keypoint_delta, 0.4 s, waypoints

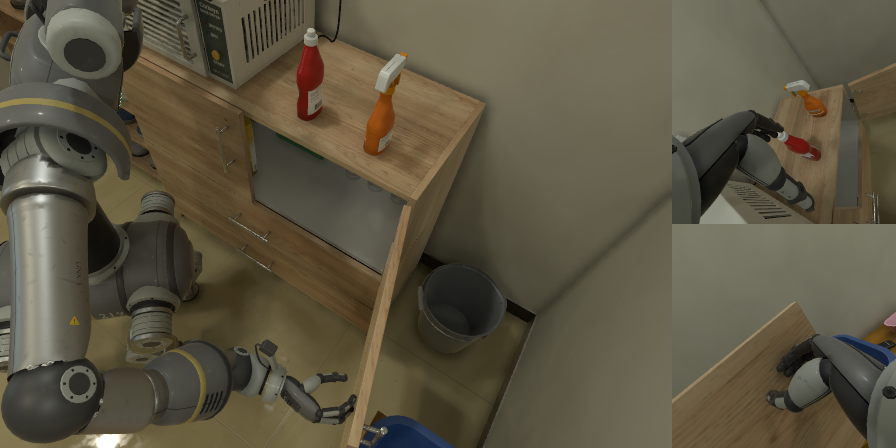R 67 795 204, 90 23 36, 37 0 -93, 27, tips 13 19 105, 18 57 105, 3 59 105, -10 60 102, -23 62 91. L -156 401 795, 0 100 0, -98 0 -20, 81, tips 13 10 103, 18 -89 104, 3 -90 105, -11 -90 102, -24 -88 86. Camera 1581, 5 81 58, 100 -6 0

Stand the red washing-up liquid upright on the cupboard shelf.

R479497503499500505502500496t501500500i500502501m501500500r500500501l500500500 L500500500
